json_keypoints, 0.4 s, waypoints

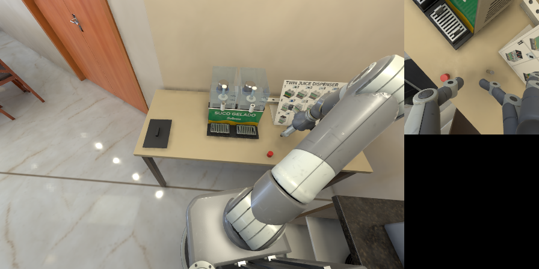R 489 -413 158, 25 13 -96, 55 -84 3, 34, tips 0 -30 175, 30 122 159, 0 27 178, -30 122 160. Base. Camera 11 146 921, 56 -8 -82, -15 -99 0
{"arm": {"points": [458.7, -427.9, 273.5, 474.3, -390.4, 157.5, 503.6, -435.2, 159.3], "thumb": [0.0, -29.7, 175.3], "index": [30.3, 122.4, 159.1], "middle": [0.0, 27.1, 177.9], "ring": [-30.3, 121.7, 159.7]}, "base": [0.0, 0.0, 0.000]}

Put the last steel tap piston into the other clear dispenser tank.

{"arm": {"points": [501.6, -479.2, 213.6, 538.5, -446.2, 101.0, 553.7, -497.6, 103.7], "thumb": [0.0, -29.8, 175.2], "index": [30.3, 125.1, 156.5], "middle": [0.0, 27.2, 177.8], "ring": [-30.3, 125.5, 156.1]}, "base": [-0.2, 0.0, 0.000]}
